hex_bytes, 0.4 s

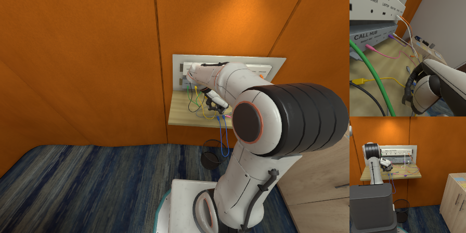R 254 516 511, 6 100 4, 98 -5 -17, 0, tips 25 58 154, 27 76 156, 9 64 89, -15 61 80, -31 59 73. Base. Camera 1418, 0 74 67, 100 0 0

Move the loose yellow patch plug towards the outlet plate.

62F7408327BF7EE9C9FFF800800800800800800800800800800800800800800800800800800
